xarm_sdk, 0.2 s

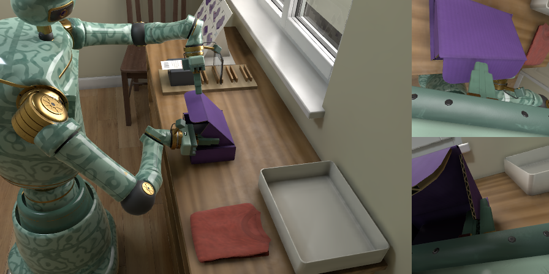R 589 -99 93, 99 -6 -12, -6 -100 -1, 2. L 557 41 207, 6 -42 -91, -6 -91 41, 0. Base. Camera 307 -1047 931, 19 74 -64, 98 -22 4
right.set_servo_cartesian([588.9, -98.8, 93.4, -173.4, -83.0, -9.9])
right.set_gripper_position(19)
left.set_servo_cartesian([556.5, 40.7, 206.6, 155.5, -4.4, -1.7])
left.set_gripper_position(0)
base.move(0.0, 0.0, 0.0)

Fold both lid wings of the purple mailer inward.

right.set_servo_cartesian([589.7, -98.9, 91.6, -176.8, -82.8, -6.9])
right.set_gripper_position(24)
left.set_servo_cartesian([558.5, 40.4, 203.2, 155.5, -4.4, -1.7])
base.move(0.1, 0.0, 0.0)
